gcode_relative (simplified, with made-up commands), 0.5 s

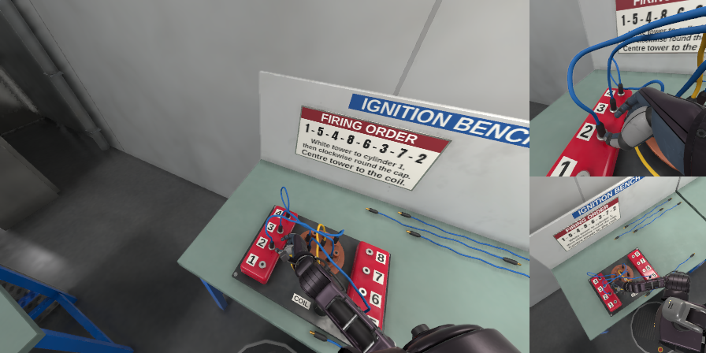R 416 -137 935, 46 52 -72, 74 -67 -2, 18, tips 12 18 104, 13 60 105, 5 37 63, -8 34 55, -18 33 50. Base. Camera 129 -20 1568, 68 -15 -72, -22 -98 0

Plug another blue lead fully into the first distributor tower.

G91 G1 X-31.9 Y21.4 Z5.6 A-4.5 B-1.7 C-0.3 S17.3
M100 (index) 0.7 -1.0 0.4
